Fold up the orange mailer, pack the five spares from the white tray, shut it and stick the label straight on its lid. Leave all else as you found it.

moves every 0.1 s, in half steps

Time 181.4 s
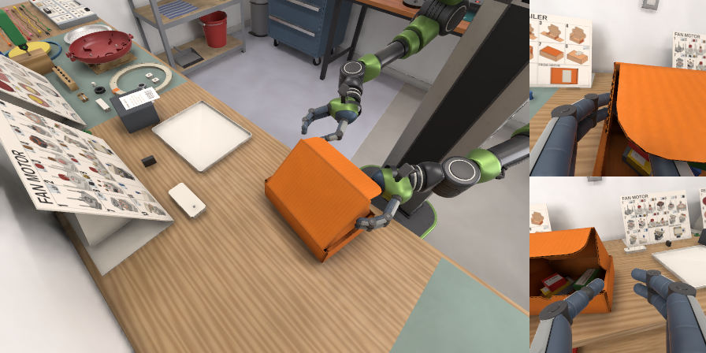C554 R535617377424526441439501579041t500471646i512528646m488530646e637577464 L551619312421517441440501580000t500500643i512485645m488483646e682583360

R491388530537494453500m500500501
R485380494542492450500 Lt500490495
R484388456543492452500i500501500m500499500
R485402425540492459500
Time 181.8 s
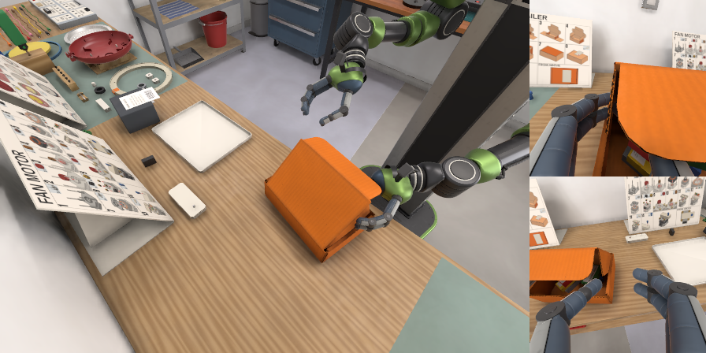C554 R534602377435551444435500576043t500469645i512529647m488529647e636578460 L551619312421517441440501580000t500500643i512485645m488484646e682583360

R491422398532494464500
R494440381527494471500
R494458369522492474500
R493474363520490476500
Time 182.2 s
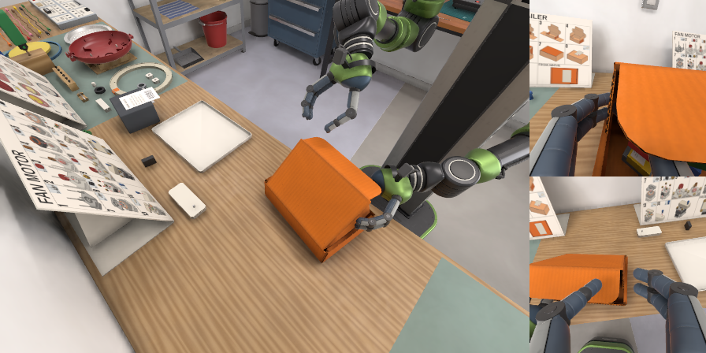C554 R532592358449571453432499573043t500469645i512529647m488529646e614583451 L551619312421517441440501580000t500500643i512485645m488483646e682583360

R487492362519490479500
R479508364517488481500
R473524369516488485500
R473534379514488487500
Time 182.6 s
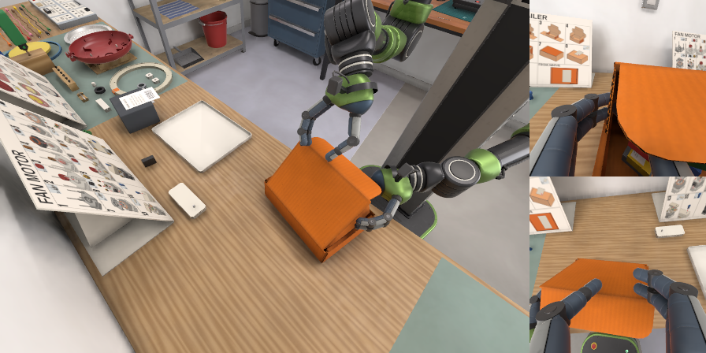C554 R529594337459580457428500569043t500469645i512529647m488529646e596582434 L551619312421517441440501580000t500500643i512485645m488484646e682583360

R490540420509492490500
R510544466
R525540502
R525532516
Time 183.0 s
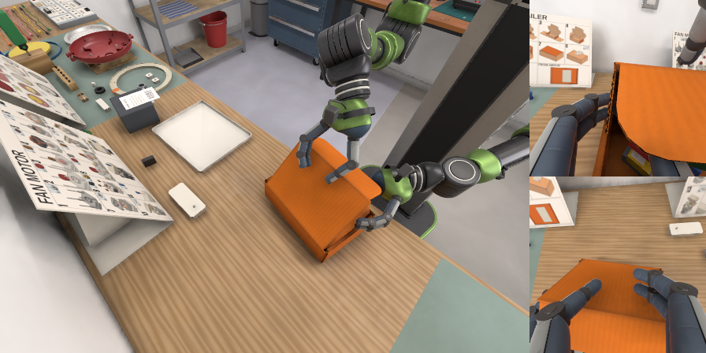C554 R530601331463583459426500567043t500469645i512529647m488529646e591580427 L551619312421517441440501580000t500500643i512485645m488484646e682583360

R519518515
R510510509
hold
hold
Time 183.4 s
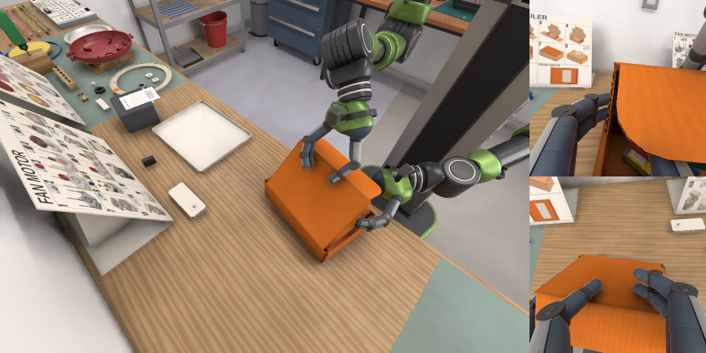C554 R532602332463583458426500567043t500469645i512529647m488529646e593581430 L551619312421517441440501580000t500500643i512485645m488484646e682583360

hold
Lt500489494
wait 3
R502500500
hold
hold
Lt500494497i500507498m500501500
R500500502 Lt500501500i500501500m500501500
Lt500502500i500499500m500499500
Lt500503500i500497500m500497500
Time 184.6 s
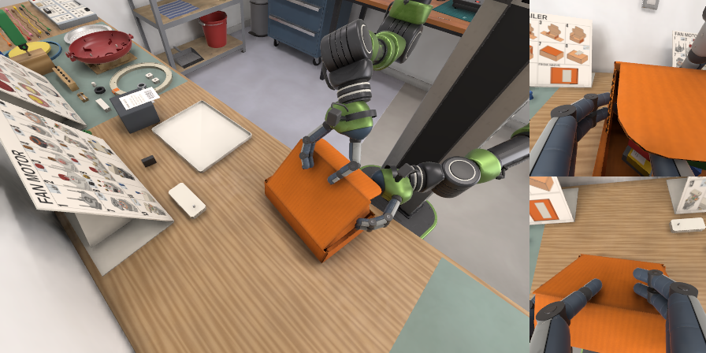C554 R532603332463583458426500567043t500469645i512529647m488529646e593581430 L551619312421517441440501580001t500502644i512484646m488483646e682583360

Lt500503500i500496500m500496500
Lt500513501i500492500m500491500
Lt500521501i500484500m500483500
Lt500523502m500486501
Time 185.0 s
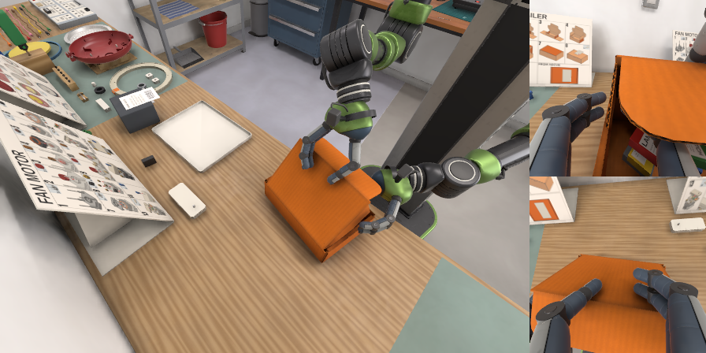C554 R532603332463583458426500567043t500469645i512529647m488529646e594581430 L551619312421517441440501580028t500517645i512473646m488471646e682583360

L502498502t500517501i500492500m500493500
Li500500501m500500501
Lm500504500
Lt500502500
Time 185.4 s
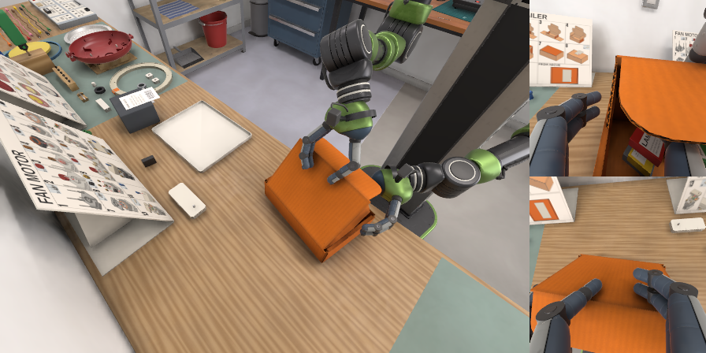C554 R532603332463583458426500567043t500469645i512529647m488529646e594581430 L551619312421517441440501580043t500530645i512470647m488469647e682583360

Rm500501501 L523498516500504502500i500501500
L564496542498508502500
L601494570499512504500
L621488593497516505500
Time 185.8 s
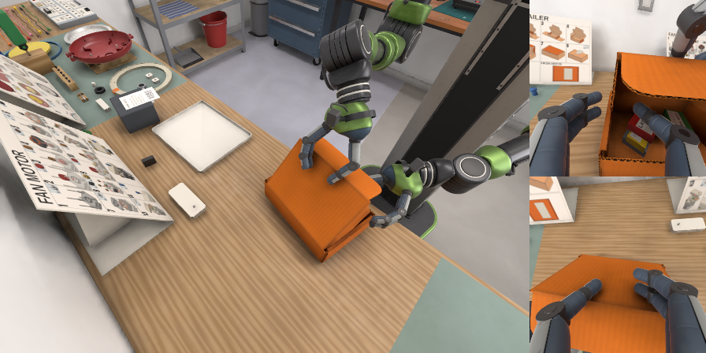C554 R531603332463583458426500567043t500469645i512529647m488530647e594581430 L560619318419516444443500582043t500530645i512470647m488470647e689581363

R509500505500502500500 L602478610497518505500
R516506511498508502500m500500499 L560464626497522505500
R523512516498510502500 L507452633499526504500
R523516518m500499499 L460446633498528502500
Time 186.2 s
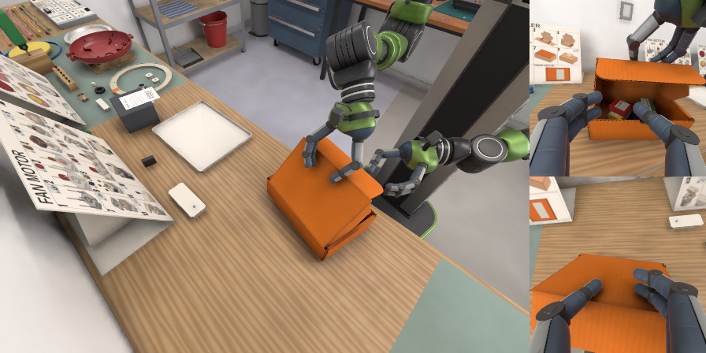C554 R533603333461583459428500569043t500469645i512529647m488530647e595581431 L569615335413514452451500587043t500530645i512470647m488470647e705577364

R521518515496506503500 L433456605500524502500
R516518513496502503500 L420484556
R514516510 L427510514
R512514510496500503500m500499500 L448532493
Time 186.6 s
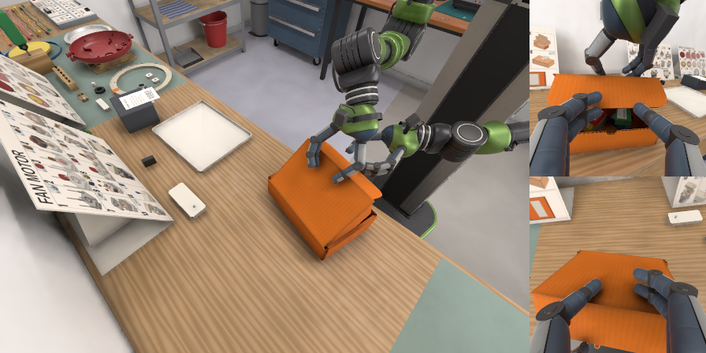C554 R536606335459581459429500571043t500469645i512529647m488530646e599582435 L557611346409514461460500592043t500530645i512470647m488471646e699579358

R512514508 L465540488
R512512508 L475542486
R509512507498500502500 L479538485
R509510507 L482534487
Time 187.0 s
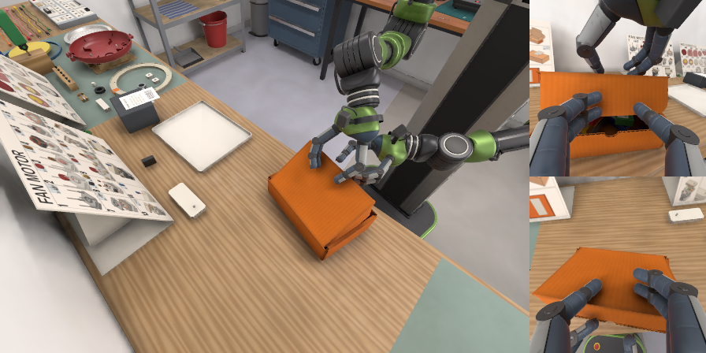C554 R537608336458581458429500571043t500469645i512529647m488530646e600583437 L553617344409514461461500592043t500530645i512470647m488471646e692581358

R509512507498500502500m500499501 L486530490
R512516508496500503500 L493526495
R512520510 L498520498m500498501
R514526510496500503500 L500514500
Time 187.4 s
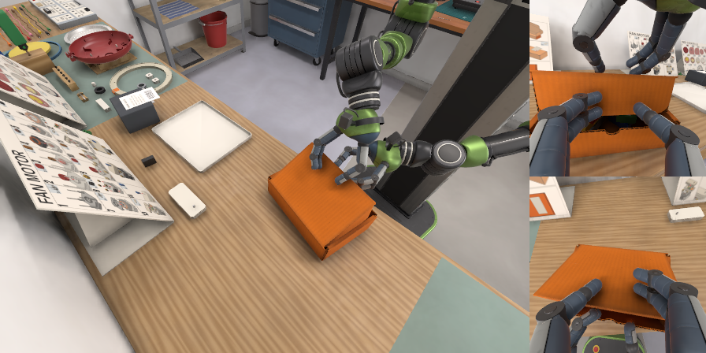C554 R538610337457579457429500570043t500469645i512529647m488529647e602583439 L552621343409514461461500592042t500530645i512470647m488471646e689582358

R514526510496500503500
L500502502
hold
Rm500500499
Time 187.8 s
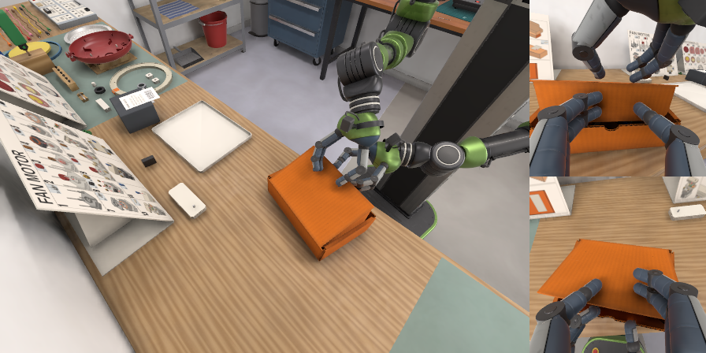C554 R540613338456578456429500570043t500469645i512529647m488529647e604583442 L552622343409514461461500592043t500530645i512471647m488471647e689582358

hold
hold
R512510508500508500500 L529496493500500498500
R520520511498514502500 L556494484
R525534514496516503500 L575488465503496493500
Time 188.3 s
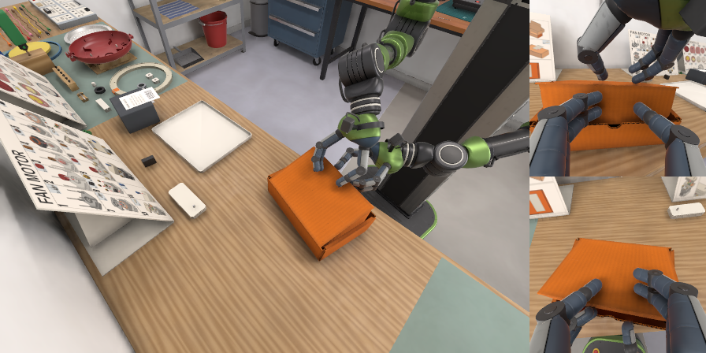C554 R540614338455578457431500572043t500469645i512529647m488530646e605583443 L554622342409515461461500592043t500530645i512471647m488471647e691581359

R522540512495512505500 L579482450505494491500
R518544511495506505500 L572476433506492487500
R512544508495502505500 L564474424507490485500m500501500
R507538507 L557472417507490485500
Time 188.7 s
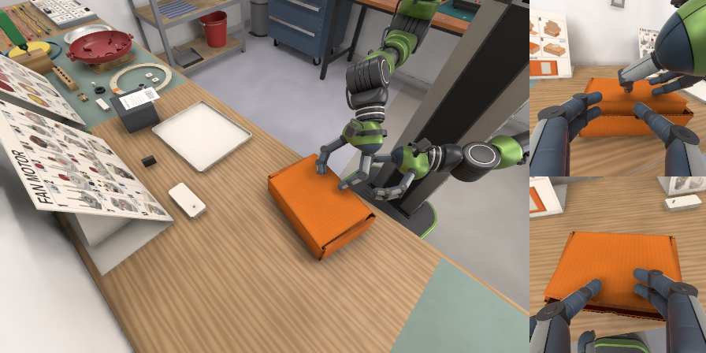C554 R543620340450576457434500575043t500469645i512529647m488530646e608583447 L566619334411521459458500591043t500530645i512471647m488470647e700579365

R505532505496500503500 L555472416507488485500
R505522503m500499501 L554472414507488485500
R504510501 L554472414507488483500
R502478502 L554470414507488483500
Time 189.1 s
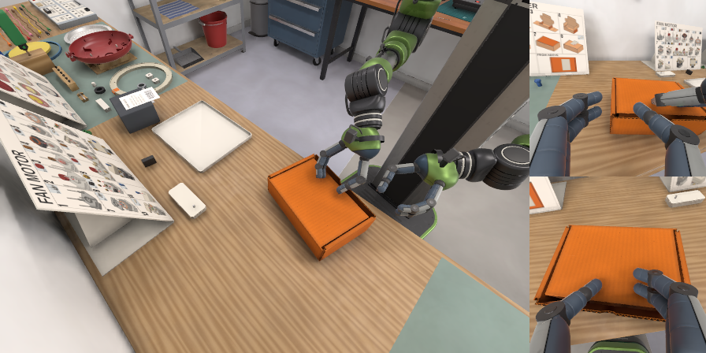C554 R544624340450574456434500575043t500469645i512529647m488529647e609583449 L574615321416530455453500588043t500530645i512471647m488471647e700577374

R502450502 L551472418507488485500
R500448500 L538480439506490489500
R500464500
Rm500501499
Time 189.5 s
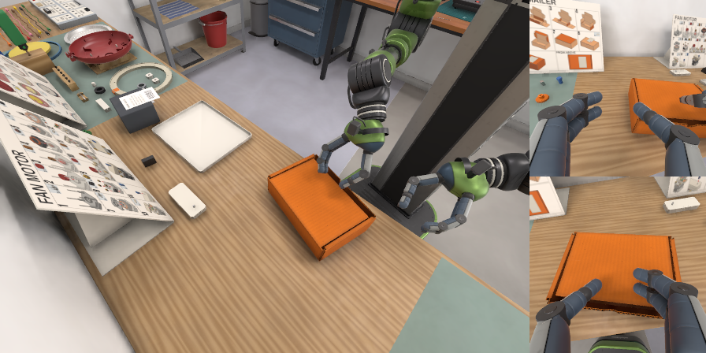C554 R544618340450574456434500575043t500469645i512529647m488529647e609583449 L580612310420537452449500586043t500530645i512471647m488471647e697577379

hold
hold
L502498502
R499494504500498502500t500504500i500496500m500496500 L498494502502500498500
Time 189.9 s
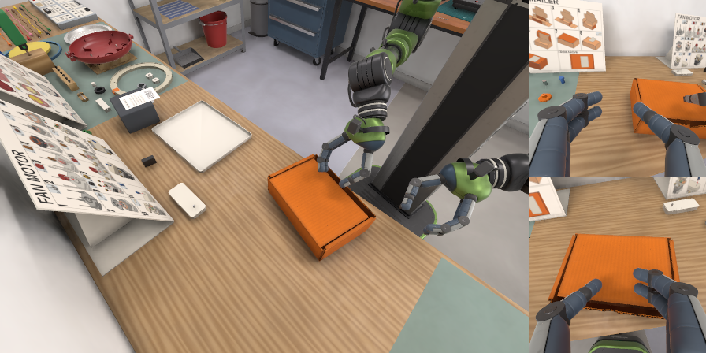C554 R544618340450574456434500575043t500469645i512529647m488530646e609583448 L581612309421537452448500585043t500530645i512471647m488471647e696577379

R485476521508492513500t500505500i500495500 L478478500514502485500
R470458540517484526500m500496500 L453460498527506471500
R453452559525476540500 L434446495540506459500
R439458571531470551500t500508498i500494499m500494499 L424444495546506449500
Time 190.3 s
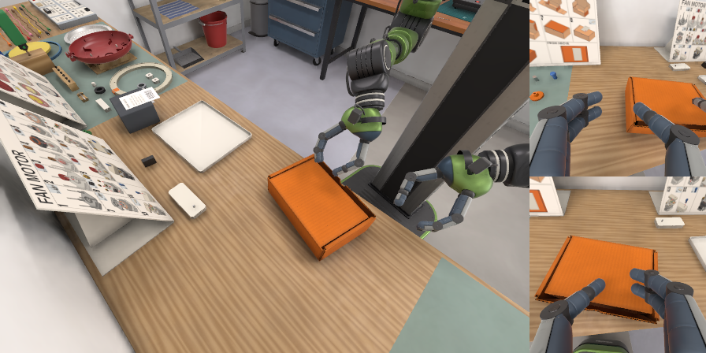C554 R539612345444571457429485569034t500474645i512525647m488525646e610583449 L574607309426554460450495587043t500530645i512471647m488471647e692580373

R433468581536466557500t500501500i500499500m500499500 L422444493550504447500
R429474583538464558500t500499500i500501500 L420444493551504445500
R430478587538464558500 L420444493551504445500
R430480587538464558500 L424446495548506447500
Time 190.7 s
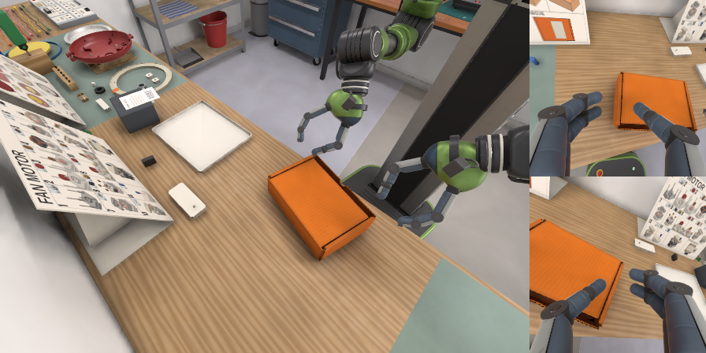C554 R528608358432560458428451549032t500475645i512524646m488524646e612583450 L562600308444580480450487586043t500530645i512471647m488471647e671583356

R432480587538466558500 L444458495536504459500
R432480587539466560500
R432480587539466560500
R432480589539464560500
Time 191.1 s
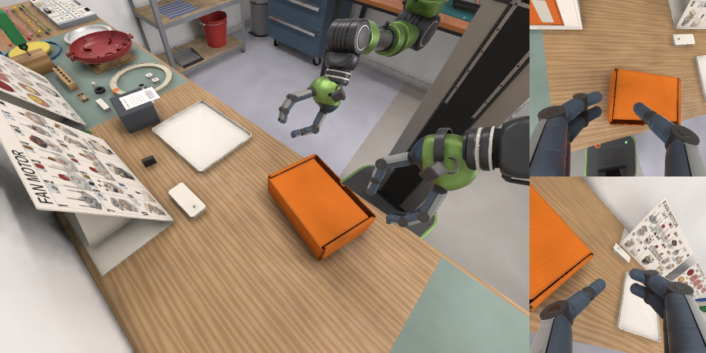C554 R517605371423545454441423524033t500475645i512525646m488524646e616583452 L556596308456589491449483584043t500530645i512471647m488471647e656581345

R430480587539464560500
R430482587539464560500
R427482585539466560500
R431484583538468556500
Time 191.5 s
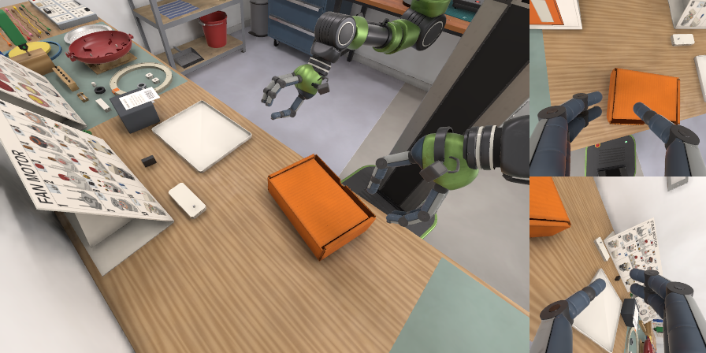C554 R505602384421530447466406498033t500475645i512525646m488524646e619582452 L556596308456589491449483584043t500530645i512471647m488471647e655581344

R450488561527476542500
R472492537
R491496516508494511500
hold
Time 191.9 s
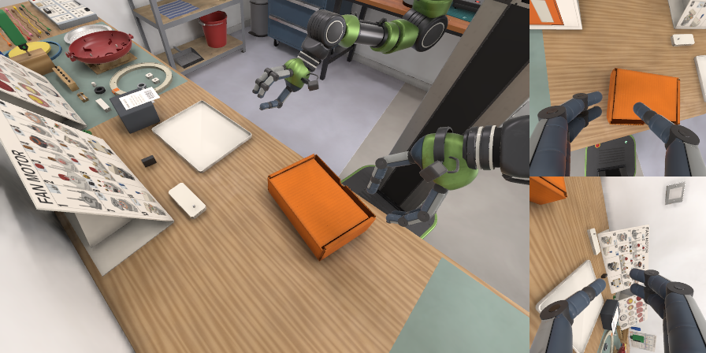C554 R500600389422525442480403486033t500475645i512525646m488524646e620582451 L556596308456589491449483584043t500530645i512471647m488471647e655581345

R500498502
hold
hold
B501495500
R502498502 B502486500
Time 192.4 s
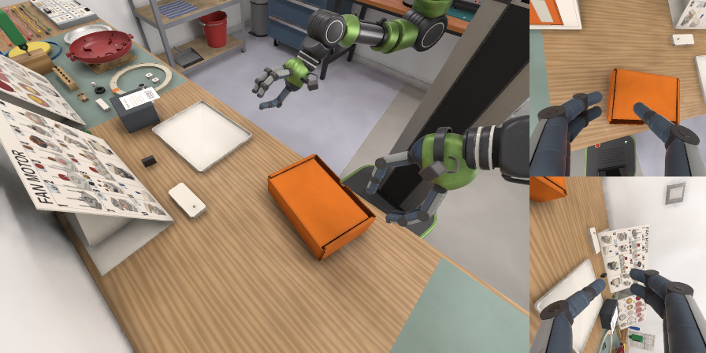C554 R500600390422525443480403485033t500475645i512525646m488524646e619582451 L556596309456589491449483584043t500530645i512471647m488471647e655581345

B504475500
B506465500
B508455500
B510447501
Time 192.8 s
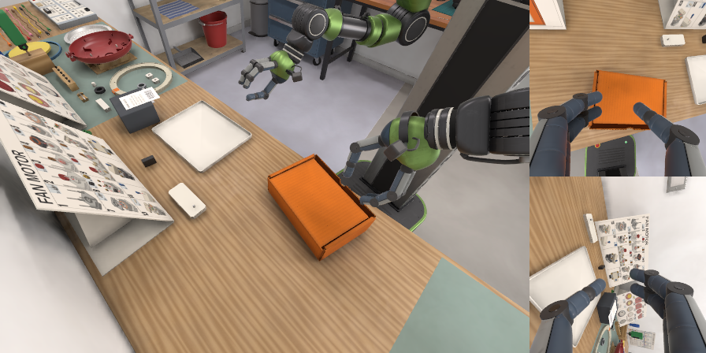C554 R491600399422525443480403485033t500475645i512525646m488524646e610582460 L547596318456589491449483584043t500530645i512471647m488471647e645581354

L499498504500500500500 B511441501
B511436501
B512432500
B512430500
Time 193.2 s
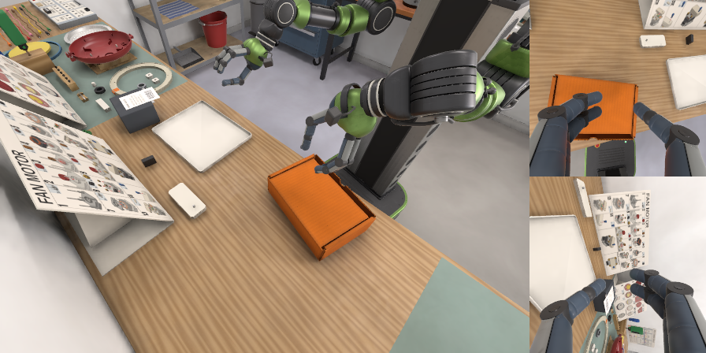C554 R469600419422525443480403485033t500475645i512525646m488524646e591582479 L525596338456589491449483584043t500530645i512471647m488471647e627581372

B512430500
B512431501
B512434501
B511439500
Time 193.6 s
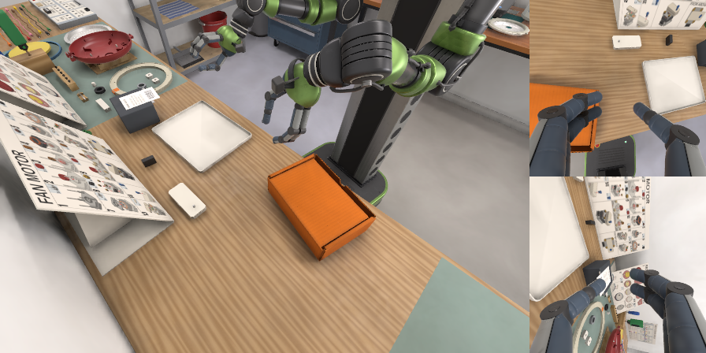C554 R449601439422525442480403486033t500475645i512525646m488524646e570582498 L505596358456589491449483584043t500530645i512471647m488471647e606581392

B509445500
B508453500
B507462501
B505471500
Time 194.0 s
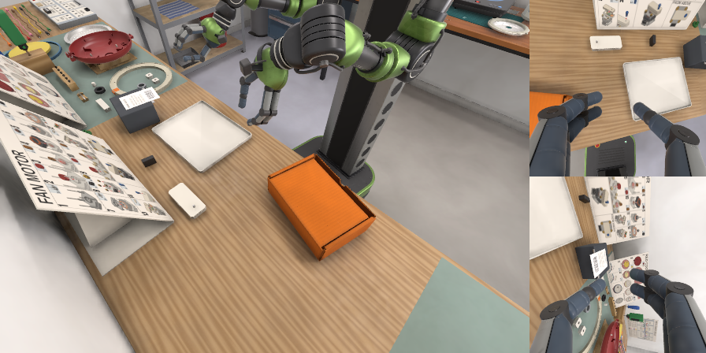C554 R436601451422525442480403486033t500475645i512525646m488524646e556582513 L492596370456589491449483584043t500530645i512471647m488471647e592581406

B503481500
L506500497
hold
hold
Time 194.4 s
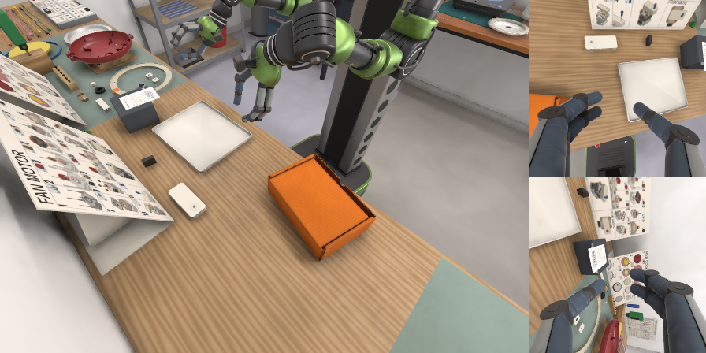C554 R433601455422525442480403486033t500475645i512525646m488524646e553582516 L489596373456589491449483584043t500530645i512471647m488471647e589581410

hold
hold
hold
hold
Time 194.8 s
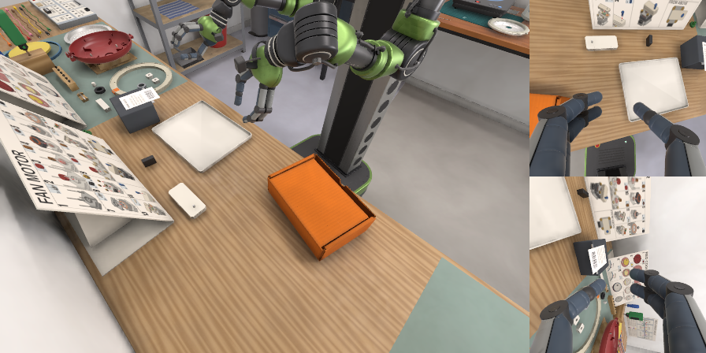C554 R433600454422525442480403486033t500475645i512525646m488524646e553582516 L490596373456589491449483584043t500530645i512471647m488471647e589581410

hold
hold
hold
R482528487
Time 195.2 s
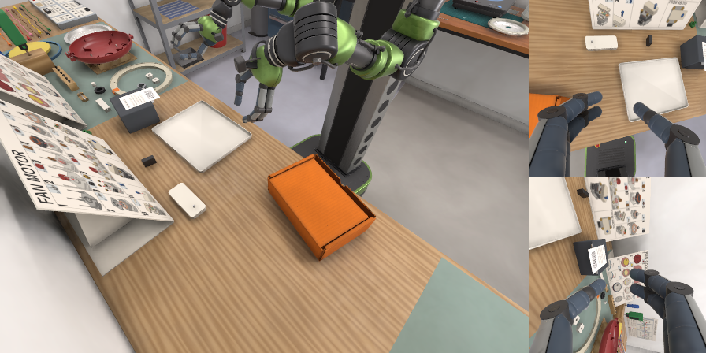C554 R433600454422525442480403486033t500475645i512525646m488524646e553582516 L490596373456589491449483584043t500530645i512471647m488471647e589581410

R461558476
R445586465
R438596460
R438600458
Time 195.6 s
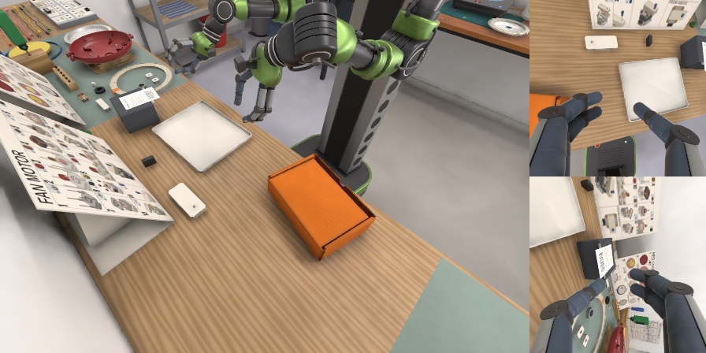C554 R425613449422524442480403486033t500475645i512525646m488524646e546583513 L490596373456589491449483584043t500530645i512471647m488471647e589581410

R438600456
R435588452
R430572447
R435544452
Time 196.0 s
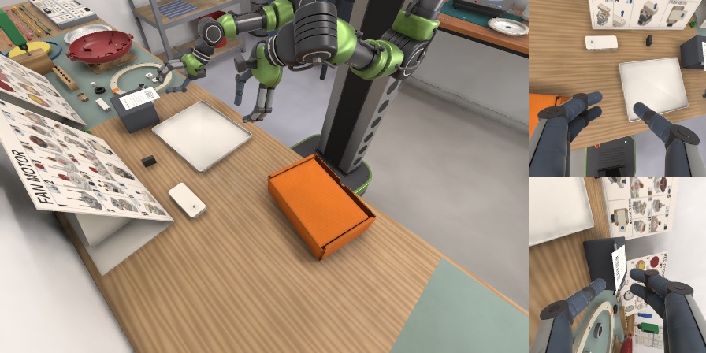C554 R415626441422524442481403486033t500475645i512525646m488524646e534583508 L490596373456589491449483584043t500530645i512471647m488471647e589581410

R447524460500500500500
R460508470
R474502480
R484496487
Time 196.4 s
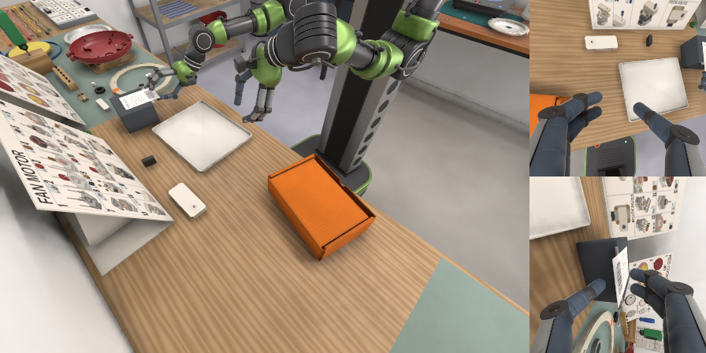C554 R409628437422524442481403486033t500475645i512525646m488524646e525582504 L490596373456589491449483584043t500530645i512471647m488471647e589581410

hold
hold
hold
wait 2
Rt500504500i500496500m500496500
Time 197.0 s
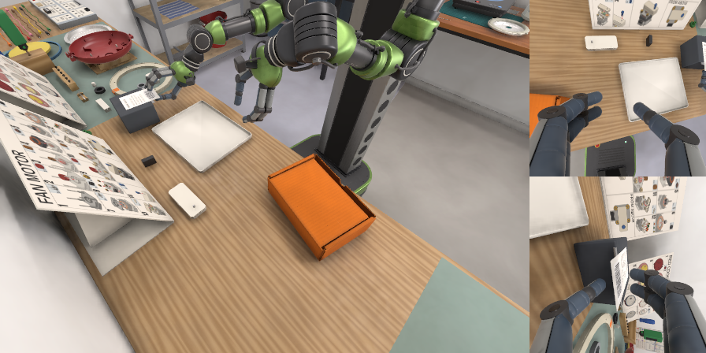C554 R407628436422524442480403486033t500475645i512525646m488524646e524581503 L490596373456589491449483584043t500530645i512471647m488471647e589581410

hold
Rt500504500i500495500
Rt500504500i500496500m500496500
Rt500504500i500496500m500496500
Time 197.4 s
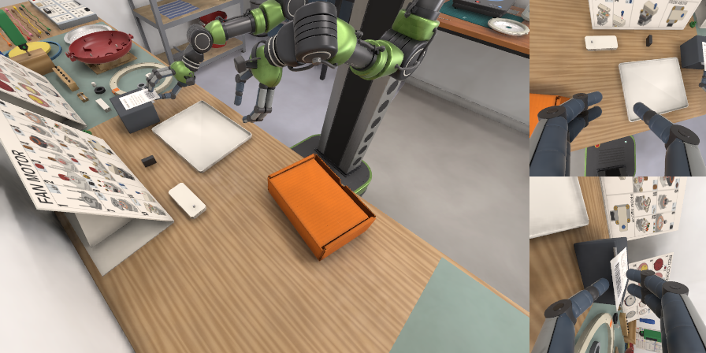C554 R407628436422524442480403486024t500479645i512520646m488520646e524581503 L490596373456589491449483584043t500530645i512471647m488471647e589581410

Rt500504500i500496500
Rt500504500i500496500m500496500
Rt500504500i500496500m500496500
Rt500504500i500496500
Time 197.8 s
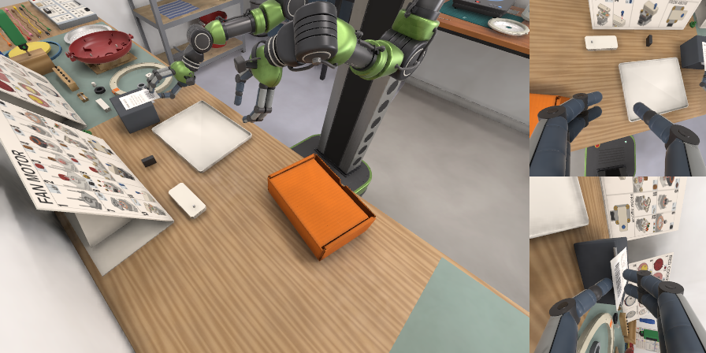C554 R407628436422524442480403486013t500485645i512515646m488515646e524581503 L490596373456589491449483584043t500530645i512471647m488471647e589581410

Rt500504500i500495500m500496500
Rt500504500i500495500m500496500
Rt500504500i500495500m500496500
Rt500504500i500495500m500496500
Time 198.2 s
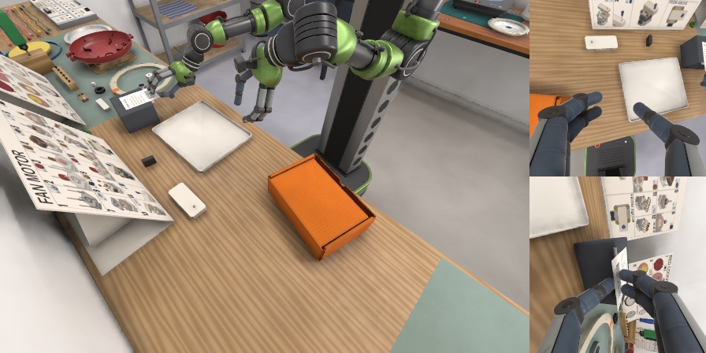C554 R407628436422524442480403486004t500489645i512509647m488511646e524581503 L490596373456589491449483584043t500530645i512471647m488471647e589581410

Rt500504500i500495500m500496500
Rt500504500i500495500m500496500
Rt500504500i500499500m500496500
R502496502t500501500i500499499m500498500
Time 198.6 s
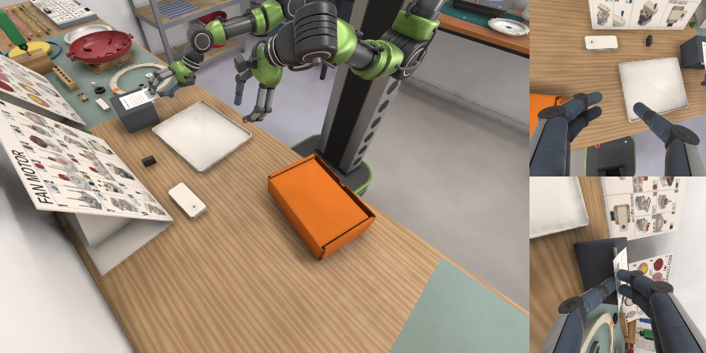C554 R408628436422524442480403486000t500492646i512507647m488508647e524582503 L490596373456589491449483584043t500530645i512471647m488471647e589581410

R505488503t500508496i500492496m500495497
R507474505t500516491i500485493m500488494
R510458509t500521487i500481491m500484492
R514438510
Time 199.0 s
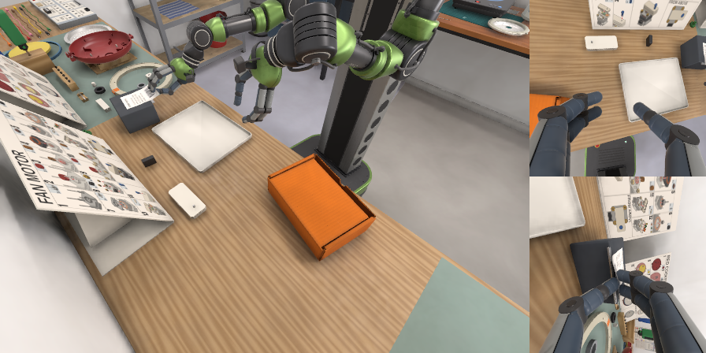C554 R408624437422524442480403486000t500494644i512506646m488506646e525582504 L489596373456589491449483584043t500530645i512471647m488471647e589581410

R512418508i500482491m500484492
R509400507t500519489
R507386505
R507396505
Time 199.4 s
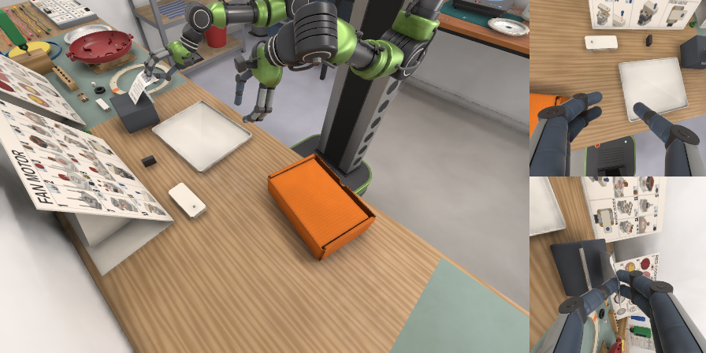C554 R409610438422524442480403486000t500495644i512506646m488506646e527582505 L490596373456589491449483584043t500530645i512471647m488471647e589581410

R505426503
hold
hold
hold
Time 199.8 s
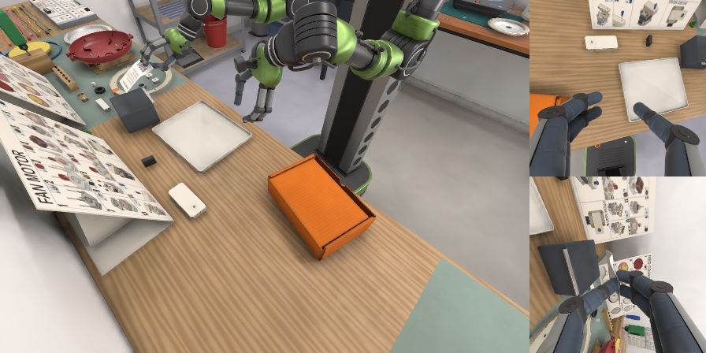C554 R410603438422524442480403486000t500495644i512506646m488506646e527582505 L490596373456589491449483584043t500530645i512471647m488471647e589581410

hold
hold
R546494486 L514508473504500497500t500508500i500492500m500492500
R593490472500502502500 L527516445507502495500t500517500i500484500m500483500
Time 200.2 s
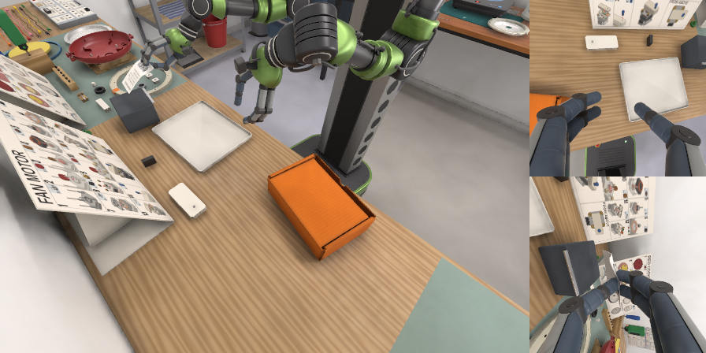C554 R412603437422524442480403486000t500495644i512506646m488506646e528582505 L490596372456590492449483584050t500534645i512467647m488467647e589581410

R633486459 L537522419509502494500t500524500i500476500m500476500
R648484454500504502500 L543526407511504492500t500526500i500474500m500473499
R652482452 L544526403511504492500t500526500i500473500m500475500
R652484450498504500500 L544528403511504492500t500522500i500482500m500482500
